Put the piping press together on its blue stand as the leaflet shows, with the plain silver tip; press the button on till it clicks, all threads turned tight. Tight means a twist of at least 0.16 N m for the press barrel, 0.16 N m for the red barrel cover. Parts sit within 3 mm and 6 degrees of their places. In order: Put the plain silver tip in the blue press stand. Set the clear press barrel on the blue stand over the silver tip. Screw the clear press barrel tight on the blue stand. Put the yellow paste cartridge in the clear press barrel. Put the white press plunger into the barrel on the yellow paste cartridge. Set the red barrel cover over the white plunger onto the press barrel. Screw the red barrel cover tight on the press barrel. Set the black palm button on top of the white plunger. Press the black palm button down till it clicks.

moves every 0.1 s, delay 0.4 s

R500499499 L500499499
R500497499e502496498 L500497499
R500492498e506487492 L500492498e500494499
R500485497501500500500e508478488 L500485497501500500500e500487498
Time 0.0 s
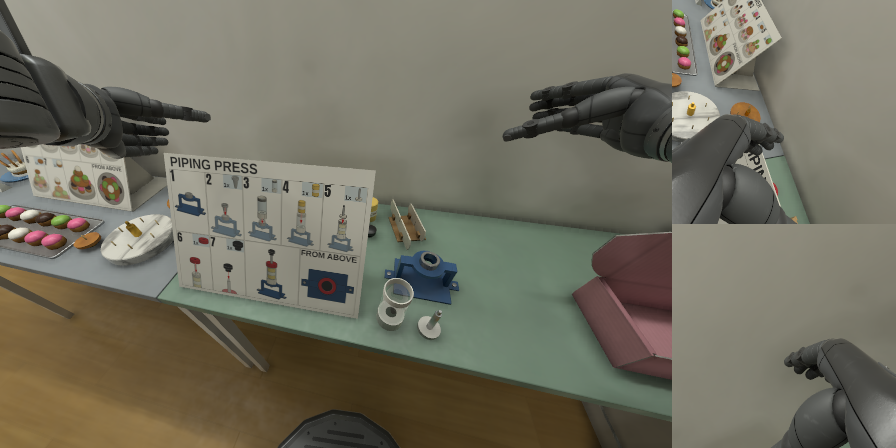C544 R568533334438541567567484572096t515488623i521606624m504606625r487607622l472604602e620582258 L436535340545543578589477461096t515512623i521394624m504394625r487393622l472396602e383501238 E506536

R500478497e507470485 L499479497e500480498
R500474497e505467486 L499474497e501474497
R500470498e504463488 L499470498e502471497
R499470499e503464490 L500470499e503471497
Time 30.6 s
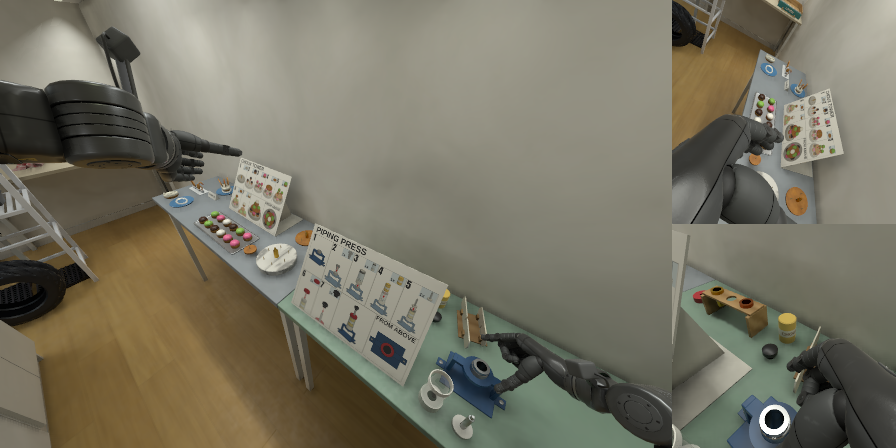C535 R590643308443581515526500597070t515488623i515603625m506543574r490540566l478539560e612613200 L438541360546543578589477461096t515512623i521394624m504394625r487393622l472396602e388503256 E506536

R496499500501496498500t500516501i500488501
R491498499502491495500i500487500
R487497498502487493500t500499500i500499500
R483497497503484491500t500506500i500493500m500500499r500500499l501500499
R482498497503483491500t500504500i500496500m500501500r500500501l501500500
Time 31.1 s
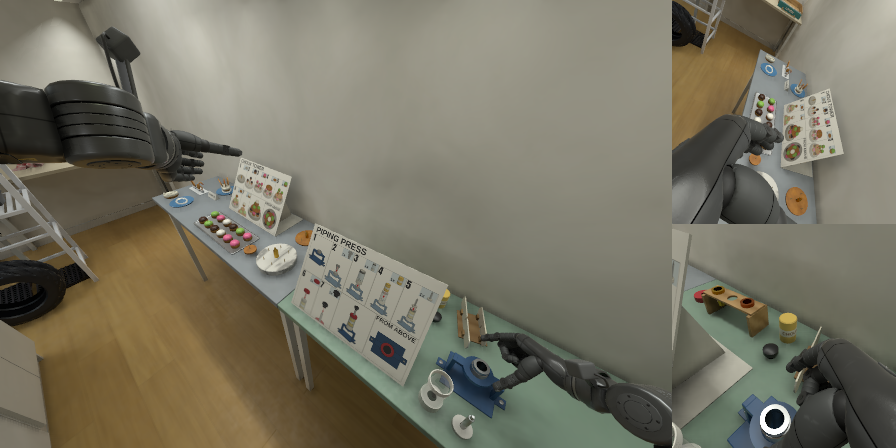C535 R589644308444582514523499597055t515500625i515596626m506543574r490540566l478539560e612613200 L438541360546543578589477461096t515512623i521394624m504394625r487393622l472396602e388503256 E506536

R481497497503482490500t500504500i500497500m500500499r500501500
R481497496503481490500t500508500i500493500m500500498r500501498l500500498
R481497496504481490500t500499500i500499500m500500501r500501500l500500501
R481498496504482490500t500503500i500495500m500499500r500500499l500500499
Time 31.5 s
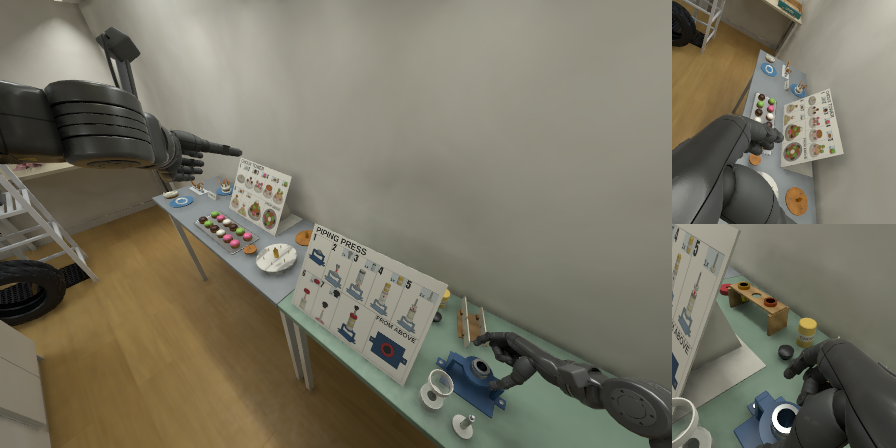C535 R584643307451587508504494600044t515506625i515587626m506544574r490540565l479539559e615610202 L438541360546543578589477461096t515512623i521394624m504394625r487393622l472396602e388503256 E506536

R481497496503482490500t500496500i500504500m500500501r500499501l500500501
R480497496503482490500
R481497496503481490500m500500501r500500501
R481498496504481491500
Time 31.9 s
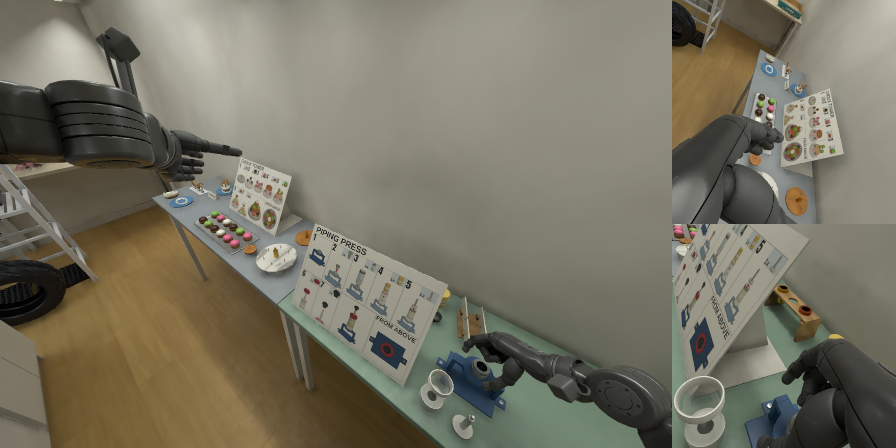C535 R577642305462592501479490597040t515509625i515584626m506544574r490541565l479539559e619607206 L438541360546543578589477461096t515512623i521394624m504394625r487393622l472396602e388503256 E506536

R481497495503482490500
R481497495503482490500
R480497495503482490500
R480498496504482491500
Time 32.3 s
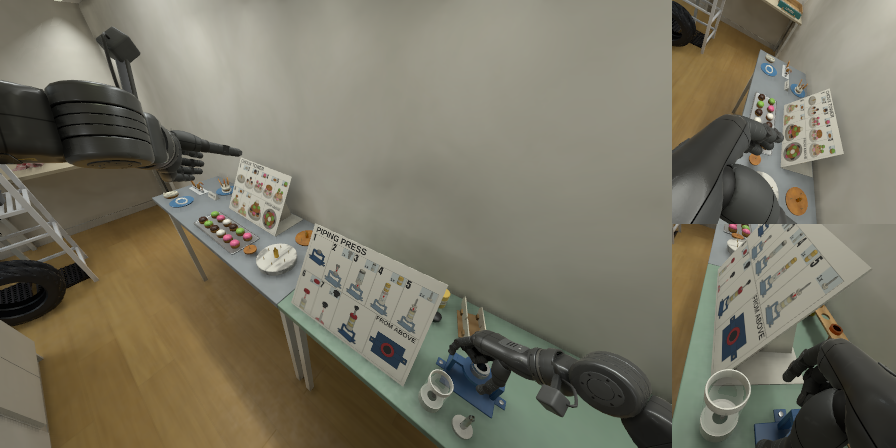C535 R570642303475597497454491589043t515507625i515587626m506543574r490540566l479539559e622604212 L438541360545543578589477461096t515512623i521394624m504394625r487393622l472396602e388503256 E506536

R482498496503483491500
R483498495503483491500
R486498496502486493500
R490498497502491495500
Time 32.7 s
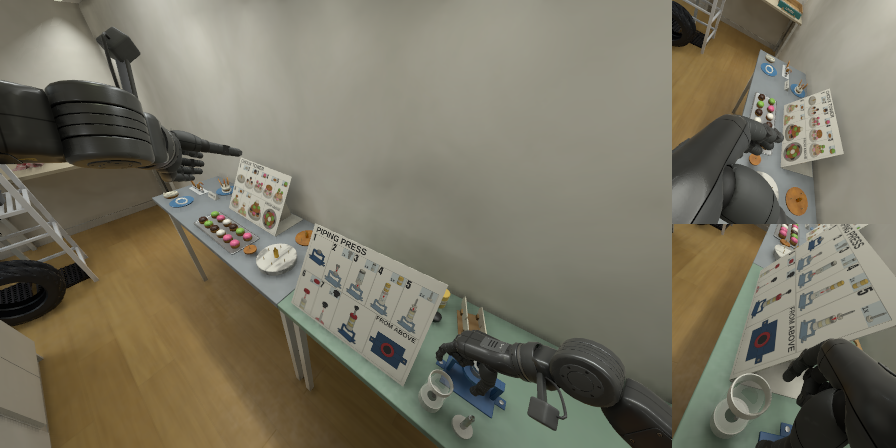C535 R564641301489599497434495575044t515506625i515587626m506543574r490540566l479539559e624604218 L438541360545543578589477461096t515512623i521394624m504394625r487393622l472396602e388503256 E506536

R495499499501495498500
hold
hold
hold
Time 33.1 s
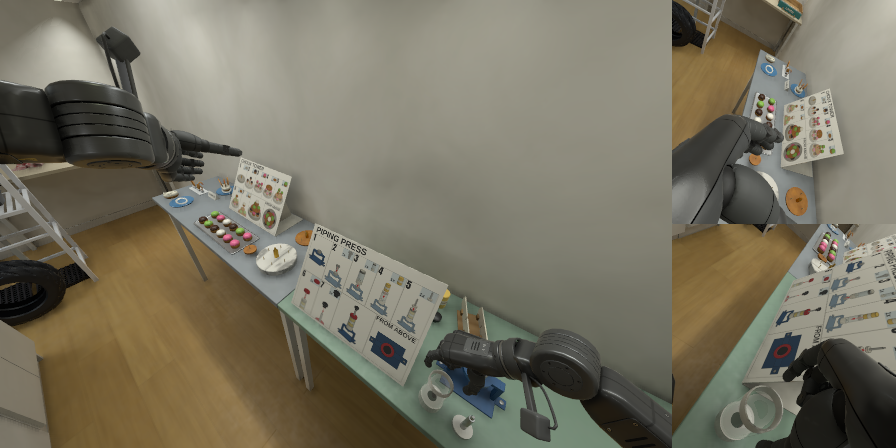C535 R559641299499600499421500561044t515506625i515587626m506543574r490540566l479539559e623605224 L438541360545543578589477461096t515512623i521394624m504394625r487393622l472396602e388503256 E506536

R500506500
R499513500500501500500
R499518500
R500516500i500499500e494508495
R501511501t500506500i500493500
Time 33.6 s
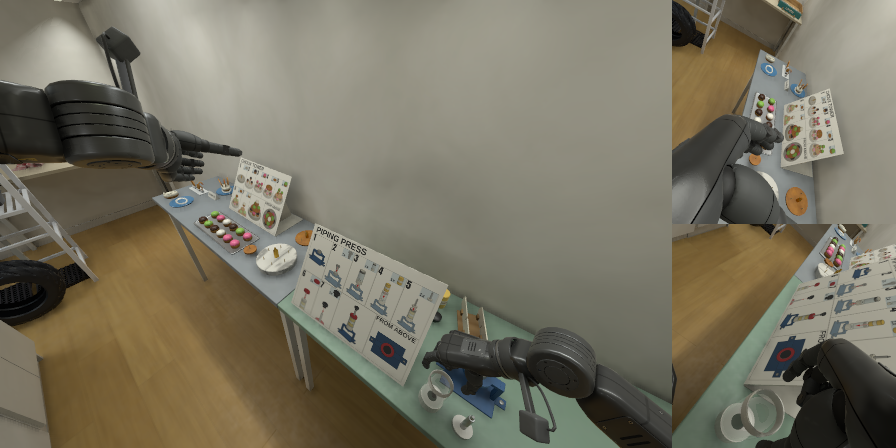C535 R558641299500600500420500560044t515506625i515587626m506543574r490540566l479539559e623605225 L438541360546543578589477461096t515512623i521394624m504394625r487393622l472396602e388503256 E506536

R500506500t500510500i500490500
Ri500491500
Rt500502500
Rt500497500i500499500
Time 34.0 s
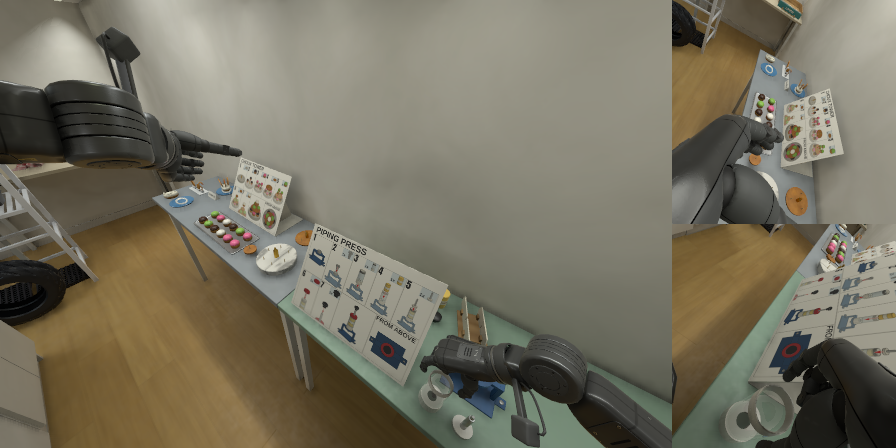C535 R558647299500600500420500560043t515506625i515586626m506543574r490540566l479539559e621608223 L438541360546543578589477461096t515512623i521394624m504394625r487393622l472396602e388503256 E506536

Rt500505499i500491499m500500499r500500499l500500499
Rt501515498i501483497m500500497r500500497l500500497
Rt501521496i502479495l501500497
Rm500500497r500500497
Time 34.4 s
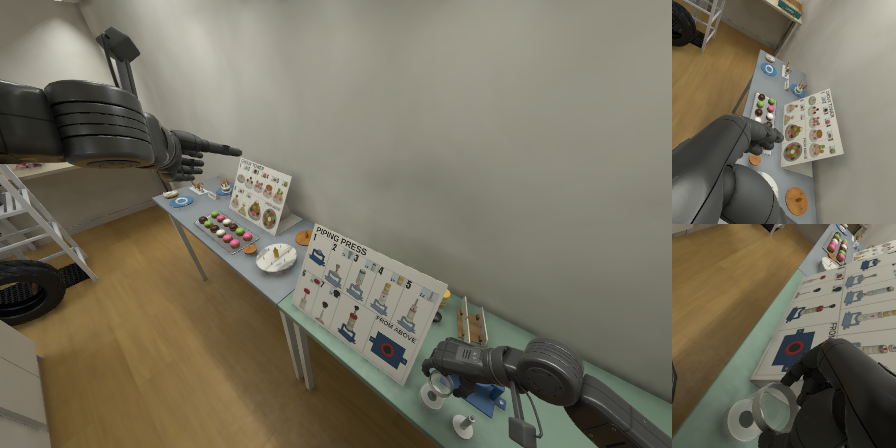C535 R558648299500600500420500560032t515513625i515578626m506543574r490540566l479539559e621608223 L438541360546543578589477461096t515512623i521394624m504394625r487393622l472396602e388503256 E506536

Ri502481496m500500497r500500497l501501498
Rt501516498i502484497m500500497l501501498
R500496500t501521496i502479495m500500497r500500497l500500498
R500490501t502523496i503478495m500500497r500500497l500500498
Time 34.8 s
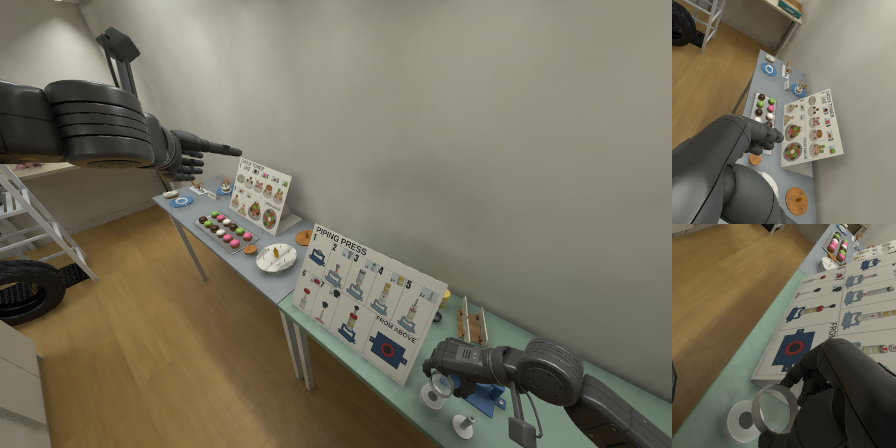C535 R558648299500600500420500560029t515515624i515574625m506543572r490540563l479539557e621608223 L438541360546543578589477461096t515512623i521394624m504394625r487393622l472396602e388503256 E506536

R505480503m500500497l500500498
R514469507500499500500m500500497r500501498l500501498
R524461511
R531458513500498500500m500501498r499501498l500501499
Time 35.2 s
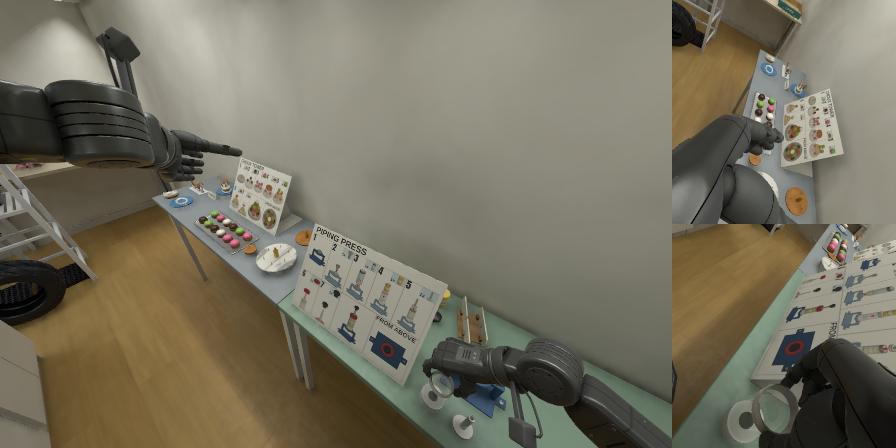C535 R558647299500600500420500560029t515515624i515574625m506543568r490540560l479540554e621608223 L438541360546543578589477461096t515512623i521394624m504394625r487393622l472396602e388503256 E506536

R535459512500497500500
R538460512500495500500e512475505
R540466512500496500500m500501499r500502499l500501499e509480504
R542475514500497500500
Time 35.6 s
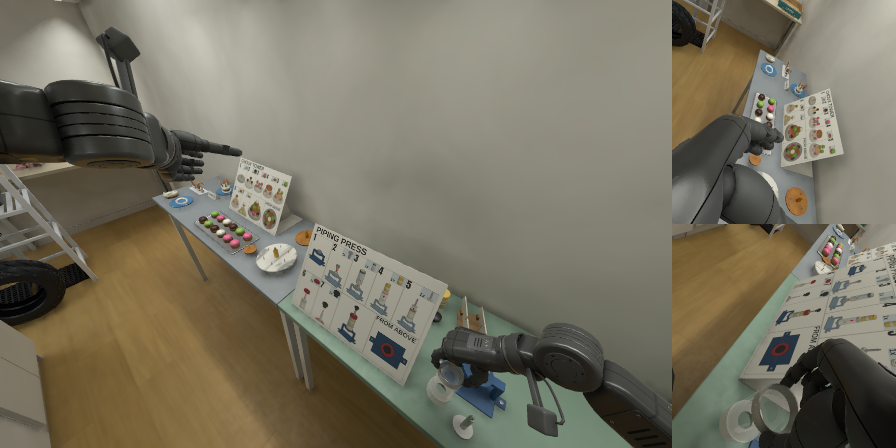C535 R564635302500600500420500560029t515515624i516574625m506543565r490541558l479541552e627600226 L438541360546543578589477461096t515512623i521394624m504394625r487393622l472396602e388503256 E506536

R536489512
R523502509
R510508504499499499500
R503506501
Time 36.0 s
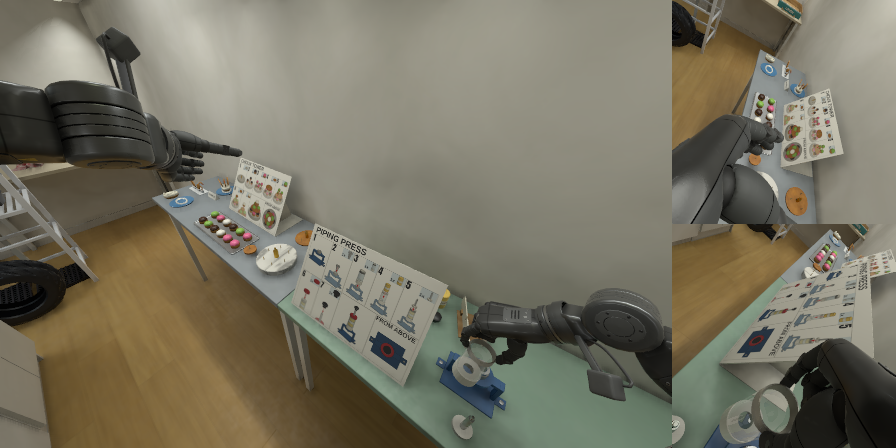C535 R579622306500600500417499555030t515515624i516574625m506545563r490542556l478542551e631591227 L438541360546543578589477461096t515512623i521394624m504394625r487393622l472396602e388503256 E506536

hold
hold
hold
hold
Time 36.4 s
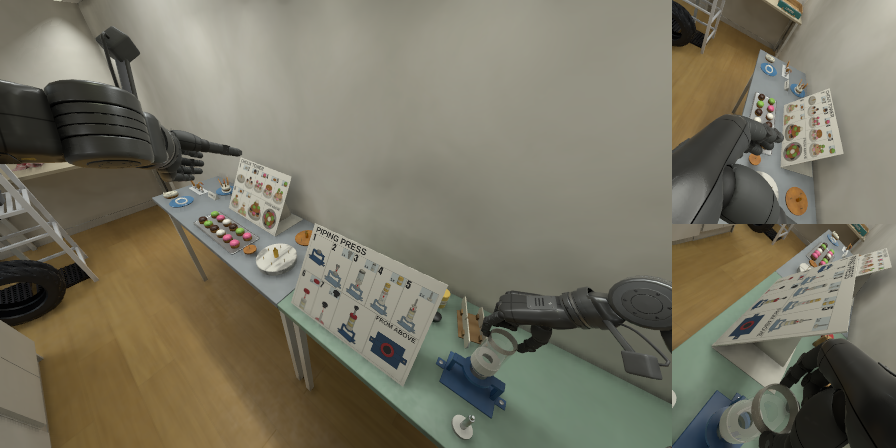C535 R587622309500600500416500554030t515515624i516574625m506545563r490543556l478542551e630591228 L438541360546543578589477461096t515512623i521394624m504394625r487393622l472396602e388503256 E506536

hold
R499502500
R499504500
R499506500
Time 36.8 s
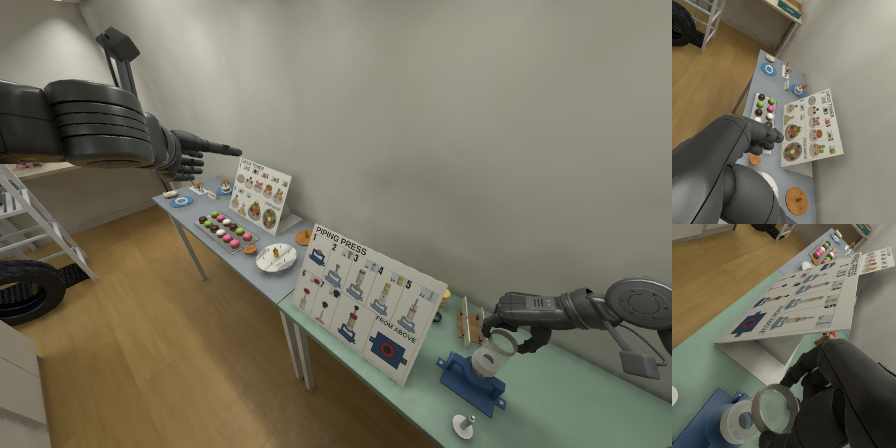C535 R587622309500600500416500554030t515515624i516574625m506545563r490543556l478542551e631591227 L438541360546543578589477461096t515512623i521394624m504394625r487393622l472396602e388503256 E506536

R500505500
R500506500
R500505500
R499506500
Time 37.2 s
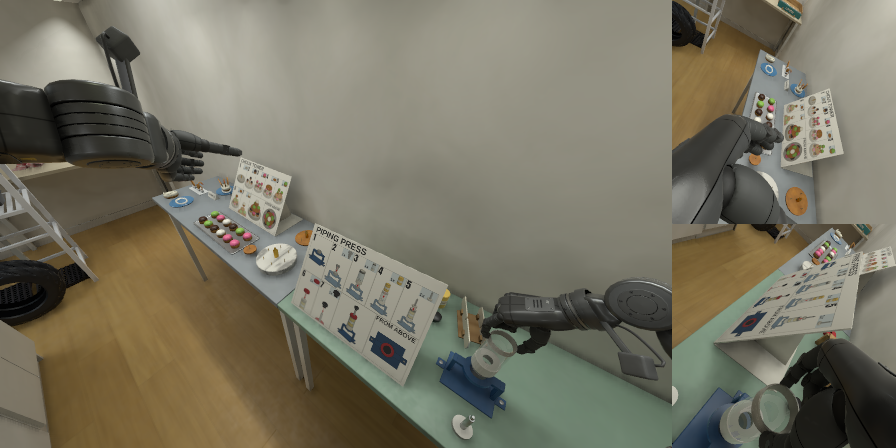C535 R587623309500600500416500554030t515515624i516574625m506545563r490543556l478542551e630591227 L438541360546543578589477461096t515512623i521394624m504394625r487393622l472396602e388503256 E506536

R499505501
R499506501
R500505501
R500506500
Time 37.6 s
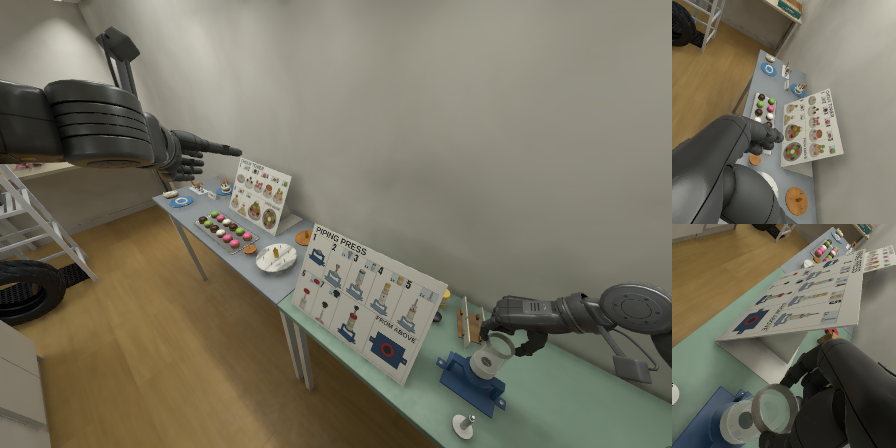C535 R587626309500600500416500554030t515515624i516574625m506545563r490543556l478542551e630592227 L438541360546543578589477461096t515512623i521394624m504394625r487393622l472396602e388503256 E506536

R500505500
R499499500
hold
hold
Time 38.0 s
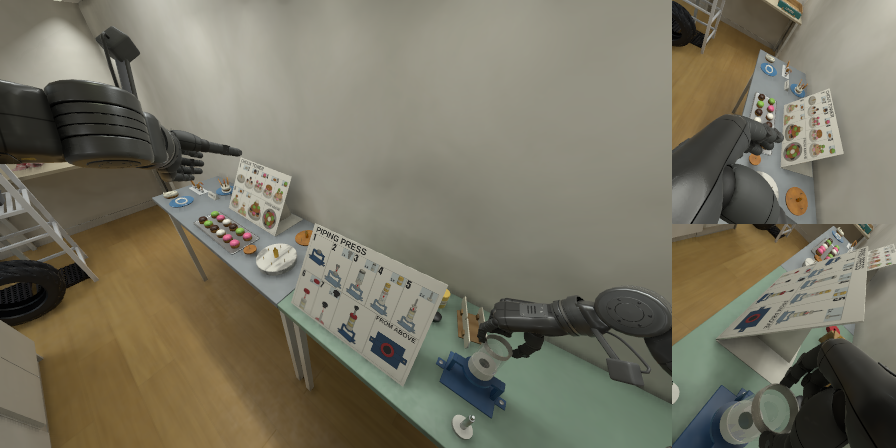C535 R587628309501600500416501554030t515514624i516574625m506545563r490543556l478542551e630593226 L438541360546543578589477461096t515512623i521394624m504394625r487393622l472396602e388503256 E506536

hold
hold
hold
R500499499
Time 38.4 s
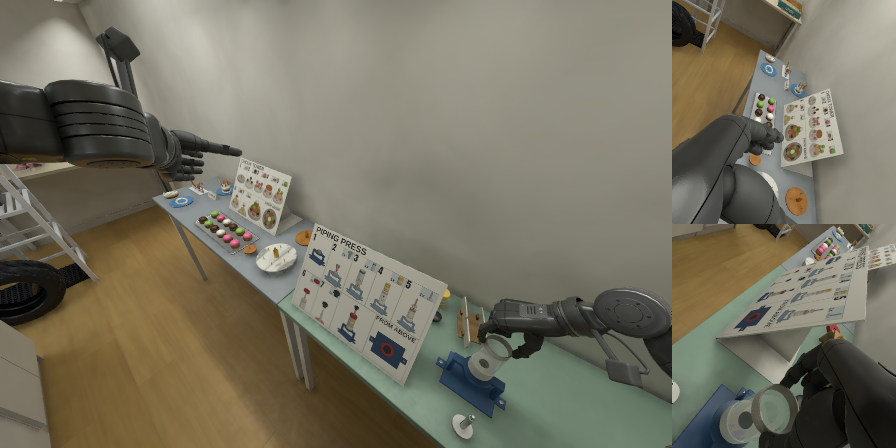C535 R587628309500600500416501554030t515514624i516574625m506545563r490543556l478542551e630593227 L438541360546543578589477461096t515512623i521394624m504394625r487393622l472396602e388503256 E506536

R502499499501503501500
R502499499501515501500t503524496
R501500499500530500500
R501500499500544500500e500496476
R500500499500552500500
R500500499500556500500e490520488
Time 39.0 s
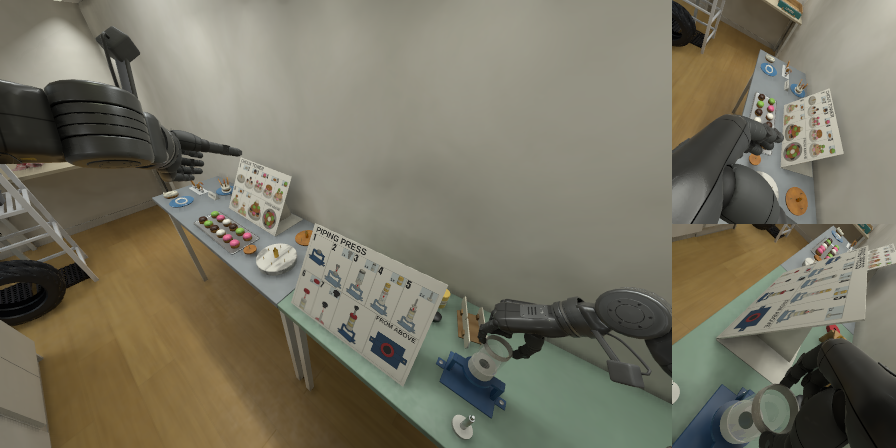C535 R587628309499600500417499556030t515515624i516574626m506545563r490543556l478542551e630592224 L438541360546543578589477461096t515512623i521394624m504394625r487393622l472396602e388503256 E506536

R500500499500558500500
R500500499500559500500t504521496i502476494
R500500499500560500500
R499500499500560500500
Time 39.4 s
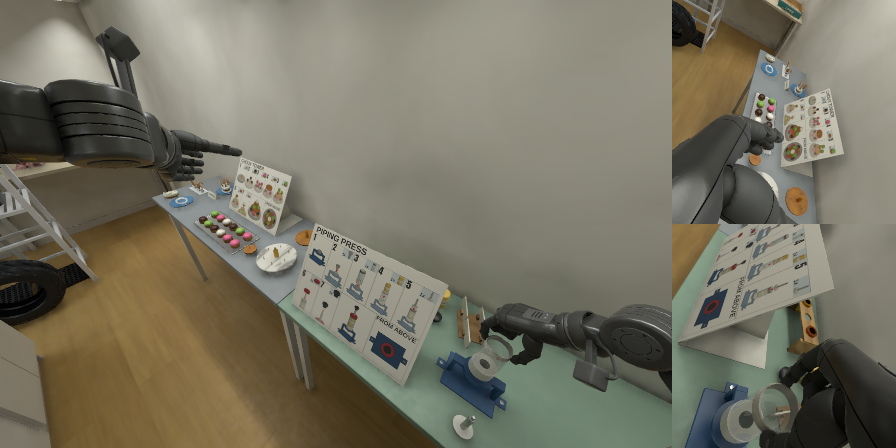C535 R588628309500600500461500592029t514516624i516575626m506545563r490543556l478542551e629593217 L438541360546543578589477461096t515512623i521394624m504394625r487393622l472396602e388503256 E506536

R498500499500559500500
R497499500500546500500e486511550
R496499501499532500500e518467543
R498499500499523500500e536436538
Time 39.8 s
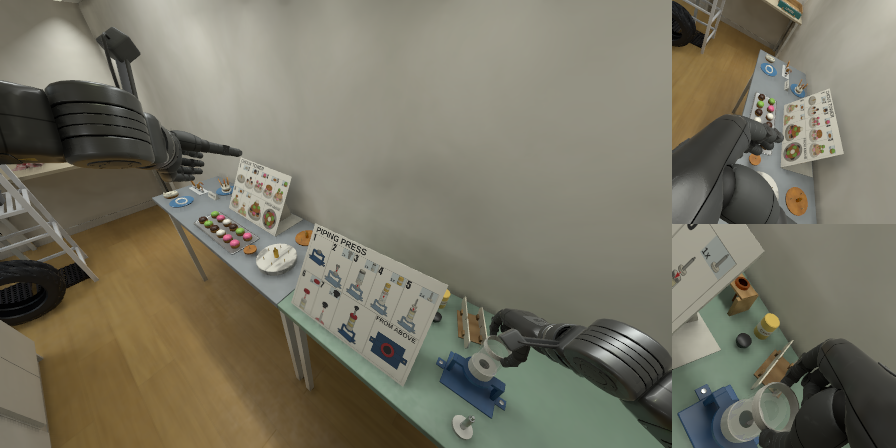C535 R588628309499600500535500594029t516516625i515576626m506545563r490543556l478542551e621609226 L438541360545543578589477461096t515512623i521394624m504394625r487393622l472396602e388503256 E506536

R499500499499521500500e531431536
R499500498499521500500e520439534
R499500499499521500500e511446533
R499500499499523501500e504450533
